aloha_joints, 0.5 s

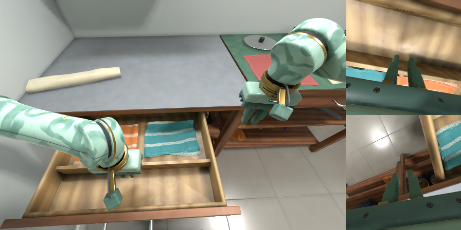R joints 106 59 -80 126 -128 119 -143, 465 -243 831, 0 0 -100, 18 98 0, 18. L joints 104 37 -103 140 106 -101 135, 361 125 729, 0 1 -100, 1 100 1, 18. Torso joints 136. Base. Head -3 52. Camera 242 -4 1158, 61 -3 -79, -5 -100 0
[1.822, 0.639, -1.799, 2.440, 1.854, -1.759, 2.359, 0.17, 1.853, 1.031, -1.398, 2.196, -2.229, 2.078, -2.501, 0.17, 0.136, 0.000, 0.000, 0.000, -0.053, 0.908]

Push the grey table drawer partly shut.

[1.757, 0.639, -1.822, 2.395, 1.770, -1.741, 2.320, 0.17, 1.853, 1.031, -1.398, 2.196, -2.229, 2.078, -2.501, 0.17, 0.136, 0.000, 0.000, 0.000, -0.052, 0.907]
